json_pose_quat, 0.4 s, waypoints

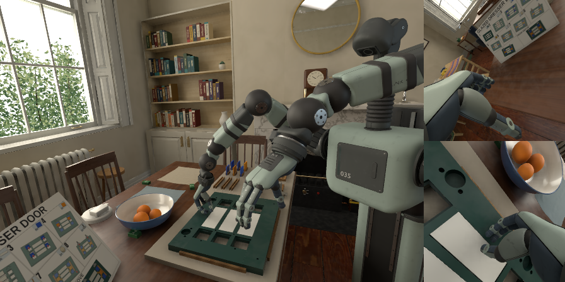R 481 -363 64, -30 35 -89, 58 -67 -46, 13, tips 13 26 105, 20 52 105, 5 52 105, -8 34 55. L 554 71 303, 0 0 -100, -100 0 0, 81, tips 13 10 103, 18 -89 104, 3 -89 105, -11 -90 102. Base. Camera 802 386 539, -42 -88 -23, -90 44 -6
{"right": {"position": [0.481, -0.363, 0.064], "rotation": [0.222, -0.911, -0.337, 0.083], "gripper": 0.013, "thumb": [0.013, 0.026, 0.105], "index": [0.020, 0.052, 0.105], "middle": [0.005, 0.052, 0.105], "ring": [-0.008, 0.034, 0.055]}, "left": {"position": [0.554, 0.071, 0.303], "rotation": [0.001, 0.707, -0.707, -0.001], "gripper": 0.081, "thumb": [0.013, 0.010, 0.103], "index": [0.018, -0.089, 0.104], "middle": [0.003, -0.089, 0.105], "ring": [-0.011, -0.090, 0.102]}, "base": [0.000, 0.000, 0.000]}

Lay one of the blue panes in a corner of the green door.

{"right": {"position": [0.462, -0.380, 0.082], "rotation": [0.209, -0.914, -0.337, 0.080], "gripper": 0.017, "thumb": [0.013, 0.024, 0.105], "index": [0.020, 0.054, 0.105], "middle": [0.005, 0.054, 0.105]}, "left": {"position": [0.553, 0.071, 0.303]}}
